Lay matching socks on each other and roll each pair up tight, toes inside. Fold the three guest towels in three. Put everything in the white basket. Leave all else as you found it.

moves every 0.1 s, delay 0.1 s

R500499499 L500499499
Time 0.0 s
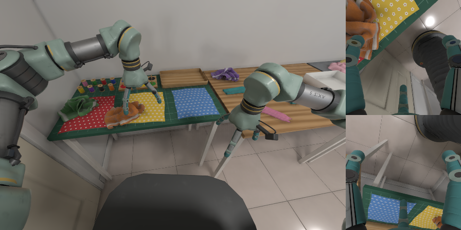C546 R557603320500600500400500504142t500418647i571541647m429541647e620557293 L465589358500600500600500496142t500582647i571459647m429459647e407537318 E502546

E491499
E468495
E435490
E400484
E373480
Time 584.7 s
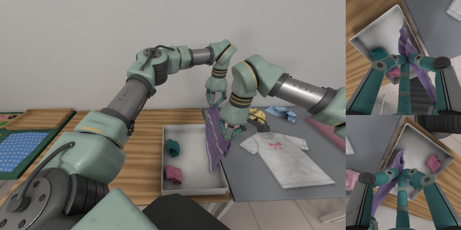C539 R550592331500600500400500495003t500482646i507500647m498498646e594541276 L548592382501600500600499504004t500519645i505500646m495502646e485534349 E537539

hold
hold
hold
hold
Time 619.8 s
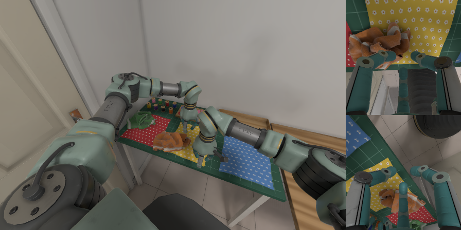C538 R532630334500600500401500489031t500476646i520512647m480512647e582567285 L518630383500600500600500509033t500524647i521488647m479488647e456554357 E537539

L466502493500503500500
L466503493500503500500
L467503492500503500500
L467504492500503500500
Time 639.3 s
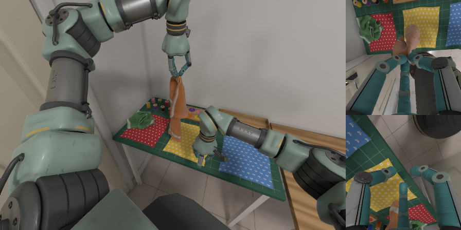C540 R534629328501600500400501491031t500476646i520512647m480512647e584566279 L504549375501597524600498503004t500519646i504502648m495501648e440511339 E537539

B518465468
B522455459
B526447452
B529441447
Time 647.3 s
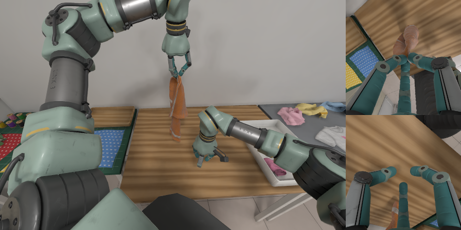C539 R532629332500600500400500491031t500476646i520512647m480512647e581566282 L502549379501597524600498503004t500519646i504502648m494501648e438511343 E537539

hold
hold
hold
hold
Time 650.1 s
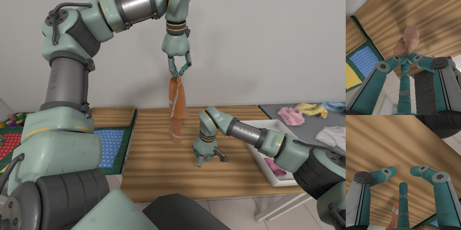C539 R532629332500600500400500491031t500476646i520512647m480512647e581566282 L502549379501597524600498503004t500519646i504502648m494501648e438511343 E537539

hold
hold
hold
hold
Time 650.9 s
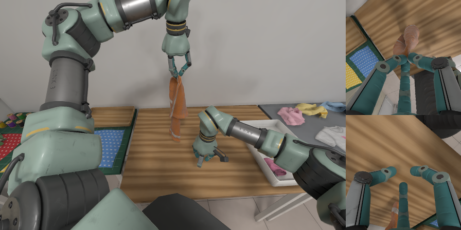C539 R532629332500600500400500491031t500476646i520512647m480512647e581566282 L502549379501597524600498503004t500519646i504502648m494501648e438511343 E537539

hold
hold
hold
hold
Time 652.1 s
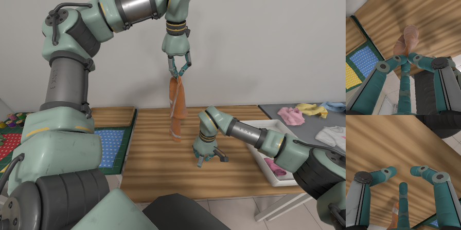C539 R532629332500600500400500491031t500476646i520512647m480512647e581566282 L502549379501597524600498503004t500519646i504502648m494501648e438511343 E537539

hold
hold
hold
hold
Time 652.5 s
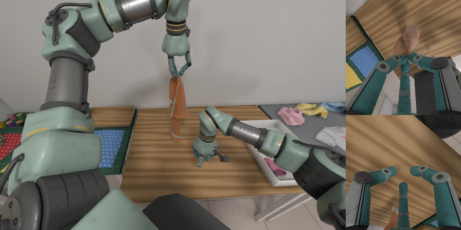C539 R532629332500600500400500491031t500476646i520512647m480512647e581566282 L502549379501597524600498503004t500519646i504502648m494501648e438511343 E537539

R501498498500499500500 L504498496
R503497498 L509498495
R505496497501497500500 L516498492500499499500
R508496496501496501500 L522499490
R509495495501495501500 L527499488500498498500
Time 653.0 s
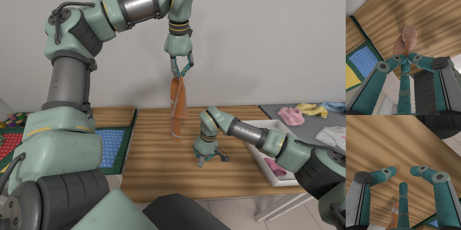C539 R533629331500600500401500489031t500476646i520512647m480512647e582566282 L505549378501597524600498503004t500519646i504502648m494501648e440511343 E537539

R511495495501495501500 L530499487500499498500
R511495494501495501500 L532499487500499497500
R512495494501495500500 L532499487500499497500
R512495493501494500500 L533499486
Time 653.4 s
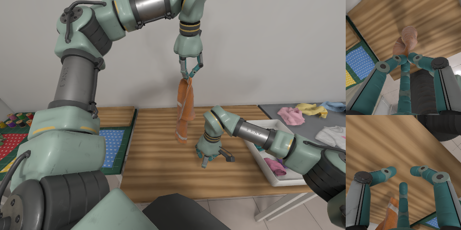C539 R536628330499600501401499484031t500476646i520512647m480512647e585565280 L514549374503597524600496505004t500519646i504502648m494501648e446510344 E537539

R513496493501494500500 L532500486499498498500
R513496492501494501500 L533499486499498498500
R514496492501495501500 L532500486499498498500
R513496492501495501500 L532500486500498498500
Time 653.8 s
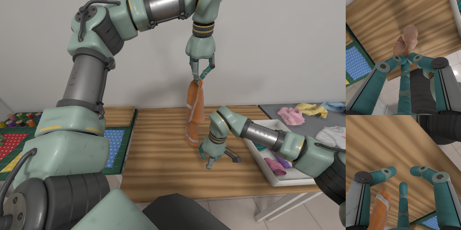C539 R540627329499600502403499478031t500476646i520512647m480512647e589564278 L524549371504597523600494507004t500519646i504502648m494501648e454510345 E537539

R513497492501495501500 L532500486500499497500
R513497491501494501500 L532501486500499497500
R514498491501494501500 L532501487500499497500
R514498491501492500500 L532501487499499497500
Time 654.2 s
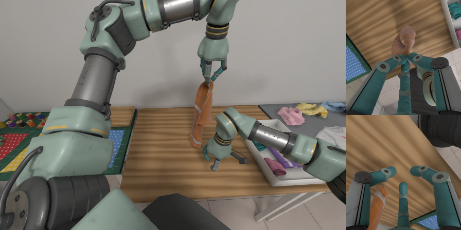C539 R543626327498600503404498472031t500476646i520512647m480512647e594564276 L534550367506597523599491508004t500519646i504502648m494501648e461510345 E537539

R515499490501491500500 L532502487498499496500
R515499490501490500500 L531503486498499496500
R515499489501489501500 L531504486497499495500
R516498488501489501500 L531506486497499495500
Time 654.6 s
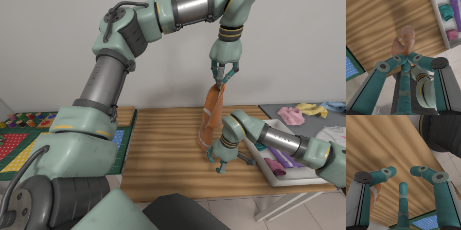C539 R548626324497600504407499463031t500476646i520512647m480512647e598563273 L544551363510597521599488509004t500519647i504502648m494501648e469511345 E537539

R516498487501489501500 L530507487497499495500
R516499487502489500500 L529508487497499495500
R514499488502490500500 L526508488498499495500
R512499490501491500500 L522507489498499496500
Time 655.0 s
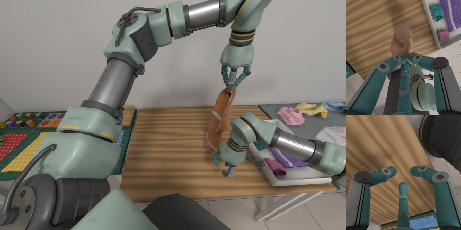C539 R553626321496600505412499452031t500476646i520512647m480512647e603563269 L553553360514597518598483511004t500519647i504502648m494501648e476513345 E537539

R510499491501493500500 L517505491499500497500
L511502494499500498500
hold
hold
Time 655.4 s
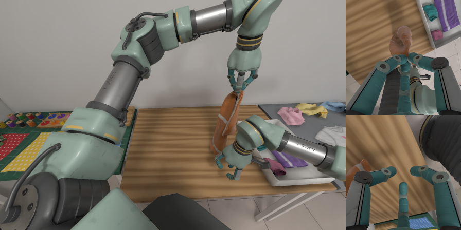C539 R555626319495600505416499446031t500476646i520512647m480512647e607562266 L558555358517597517597481512004t500519647i504502648m494501648e480515345 E537539

hold
hold
hold
hold
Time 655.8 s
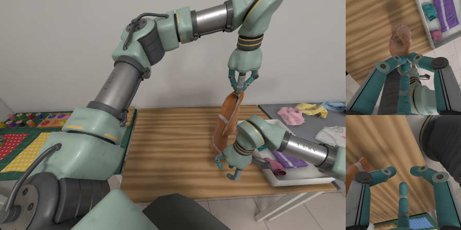C539 R556626319496600505416499446031t500476646i520512647m480512647e607562265 L559555357518597516597480512004t500519647i504502648m494501648e480516345 E537539

L496502499500500499500
L493505500499500499500
L488509502498500498500
L484512502497500498500
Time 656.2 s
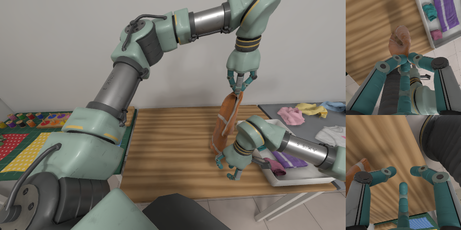C539 R555626319495600505416499446031t500476646i520512647m480512647e607562265 L558556358518597516597480512004t500519647i504502648m494501648e479516346 E537539

L480515503496501497500
L478518503496501497500
L477519504
L477520503497500499500
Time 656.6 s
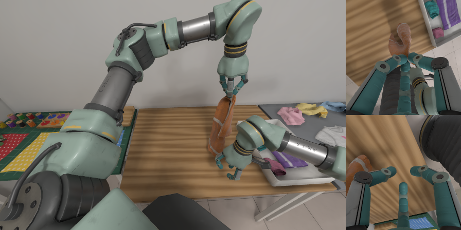C539 R555626319495600505416499446031t500476646i520512647m480512647e607562265 L552561359521597512597477512004t500519647i504502648m494501648e472521349 E537539

L478521503497500499500
L479521503
L480522502498500499500
L480522503498501499500e481522507
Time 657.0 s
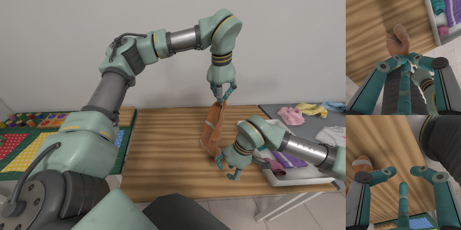C539 R556626319496600505416499446031t500476646i520512647m480512647e607562265 L545568361522597509596477513004t500519647i504502648m494501648e465526352 E537539

L480523502e480522506
L480523503497501500500e481521505
L480523502e481520504
L480522503497500500500
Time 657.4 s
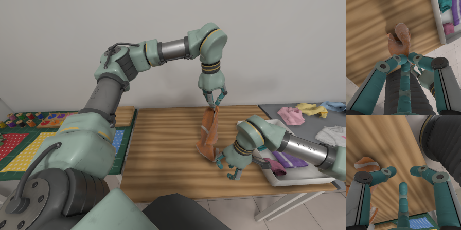C539 R556626319496600505416499446031t500476646i520512647m480512647e607562265 L539576362523597507596476512004t500519647i504502648m494501648e458532354 E537539

L480523502
L480523502498500499500
L480523502498500499500
L480522502498500499500
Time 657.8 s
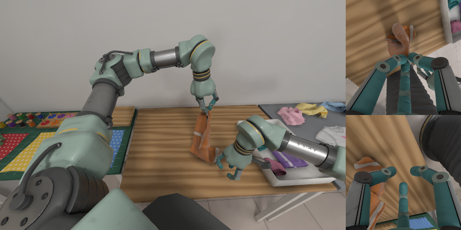C539 R556626319496600505416499446031t500476646i520512647m480512647e607562265 L533583363523597504596476513004t500519647i504502648m494501648e451538354 E537539

L480522502498500499500
L480523503498500499500
L480523503
L480523503498501500500
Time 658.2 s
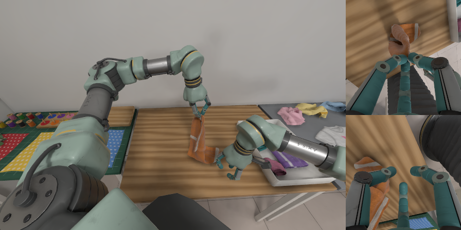C539 R556626319496600505416499446031t500476646i520512647m480512647e607562265 L527591364524597502596475514004t500519647i504502648m494501648e444543354 E537539

L479522502
L479522502498500500500
L479522502
L480521502499500500500
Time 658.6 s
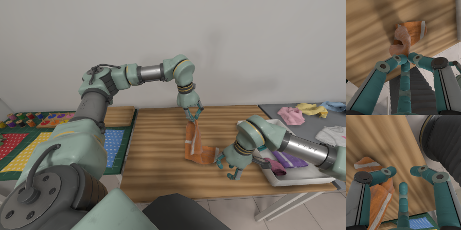C539 R556626319496600505416499446031t500476646i520512647m480512647e607562265 L521598365525597500596476514004t500519647i504502648m494501648e438548354 E537539

L486515501
hold
L497502499
hold
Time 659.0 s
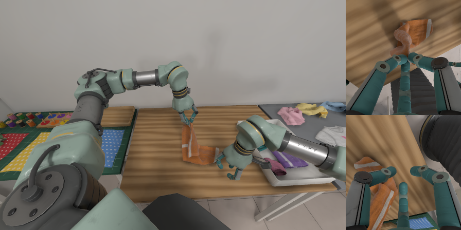C539 R556626319496600505416499446031t500476646i520512647m480512647e608562265 L516603366525597499596476514004t500519647i504502648m494501648e433551352 E537539

hold
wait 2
L494505500
L488512501499500499500
L483518502
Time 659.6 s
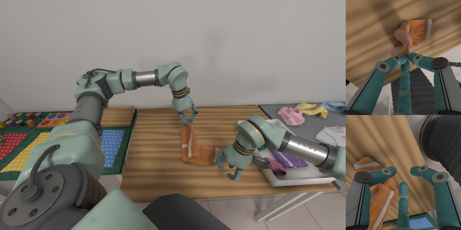C539 R556626319496600505416499446031t500476646i520512647m480512647e608562265 L516603366524597499596476514004t500519647i504502648m494501648e433551352 E537539

L480521502498500499500
L479521502
L479522502
L479522503499500500500
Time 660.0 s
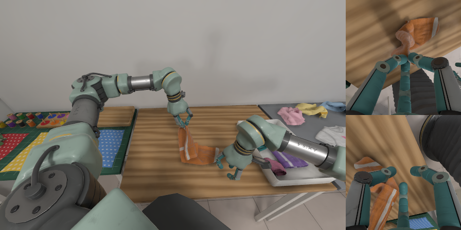C539 R556626319496600505416499446031t500476646i520512647m480512647e608562265 L510610368525597498596475514004t500519647i504502648m494501648e427554351 E537539

L479522503
L479522503499500500500
L479522503499500500500
L479521503499501500500
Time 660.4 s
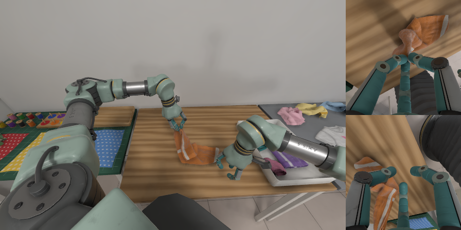C539 R556626319496600505416499446031t500476646i520512647m480512647e608562265 L504617369525597497596475514004t500519647i504502648m494501648e422557348 E537539

L478521503
L478521502499501500500
L478521502499500500500
L479521503
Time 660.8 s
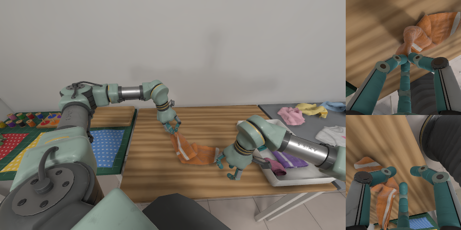C539 R556626319496600505416499446031t500476646i520512647m480512647e608562265 L497624370525597495596475514004t500519647i504502648m494501648e417560346 E537539

L478521503
L478521503
L478521503
L478520503
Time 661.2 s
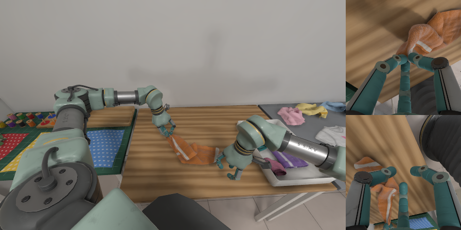C539 R556626319496600505416499446031t500476646i520512647m480512647e608562265 L491631371525597495596476514004t500519647i504502648m494501648e413561344 E537539

L478520503
L478520504
L478520503
L479519503
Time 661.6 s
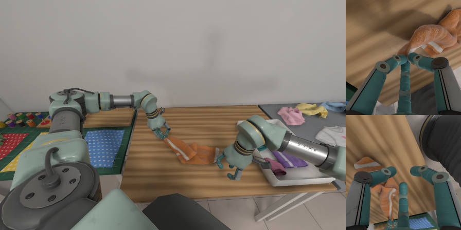C539 R556626319496600505416499446031t500476646i520512647m480512647e608562265 L484638373525597495596475514004t500519647i504502648m494501648e410563341 E537539

L480517503
L483514502
L487511502
L492507500
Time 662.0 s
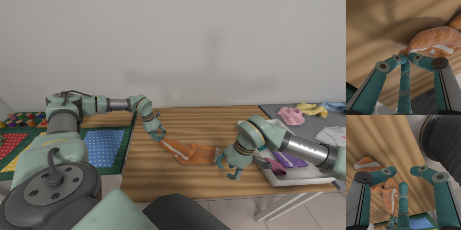C539 R556626319496600505416499446031t500476646i520512647m480512647e608562265 L478644374526597495596475514004t500519647i504502648m494501648e407564340 E537539

hold
hold
hold
L500498499
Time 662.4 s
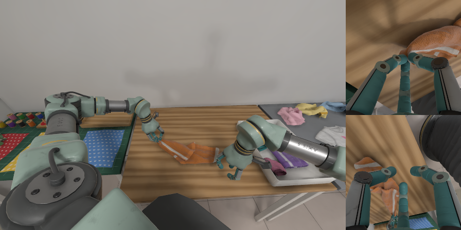C539 R556626319496600505416499446031t500476646i520512647m480512647e608562265 L476646375525597495596476514004t500519647i504502648m494501648e407564339 E537539

hold
hold
hold
hold
L501497499
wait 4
R497499502501498501500
R494500506501496501500
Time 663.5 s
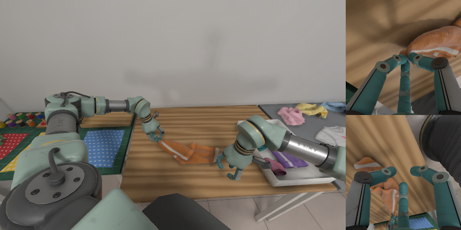C539 R556626319496600505416499446031t500476646i520512647m480512647e608562265 L476646375525597495596476514004t500519647i504502648m494501648e407564339 E537539

R489501511502494501500
R485502514503492500500
R481503517504490500500
R479504520505488501500
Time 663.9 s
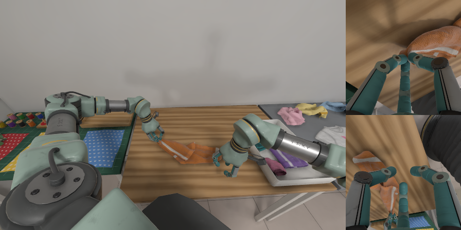C539 R553627322494600507420500441031t500476646i520512647m480512647e606563267 L476646375525597495596476514004t500519647i504502648m494501648e407564339 E537539

R478505522505487501500
R478506522505487501500
R478507522505487501500
R478507521505488501500
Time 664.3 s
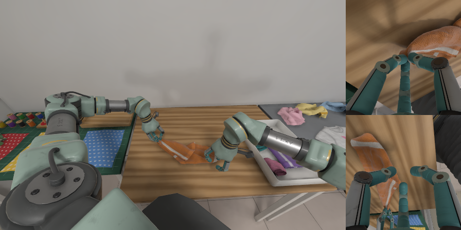C539 R546629329492599511428502430031t500476646i520512647m480512647e600564272 L476646375525597495596476514004t500519647i504502648m494501648e407564339 E537539

R478507521506488501500
R478508521506488501500
R478509521506489501500
R478510521507489501500
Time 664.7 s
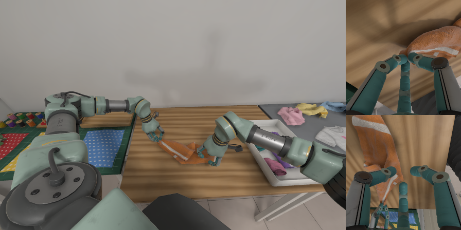C539 R539632337490598515438505422031t500476646i520512647m480512647e594566275 L476646375525597495596476514004t500519647i504502648m494501648e407564339 E537539

R479510521507489501500
R478511521507489501500
R479512520507489501500
R479513520507490501500
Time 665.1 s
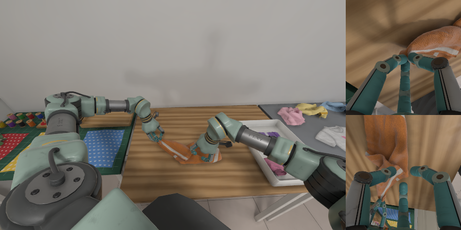C539 R532635344486597520448510415031t500476646i520512647m480512647e588570279 L476646375525597495596476514004t500519647i504502648m494501648e407564339 E537539

R480513518507490500500
R482512517506491500500
R485510514505492500500
R488508511504494501500
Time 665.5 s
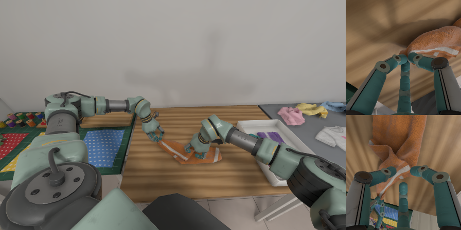C539 R526639350484596525457516411031t500476646i520512647m480512647e581573281 L476646375525597495596476514004t500519647i504502648m494501648e407564339 E537539

hold
hold
R499499500
hold
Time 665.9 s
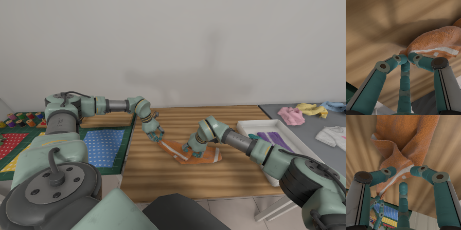C539 R524641353482595527460518410031t500476646i520512647m480512647e578576282 L476646375525597495596476514004t500519647i504502648m494501648e407564339 E537539

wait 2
Rt500490501i495497501m505497501
hold
Rt500490500
Rt500490499i494496499m506496499
Rt500490500i494497499m506496499
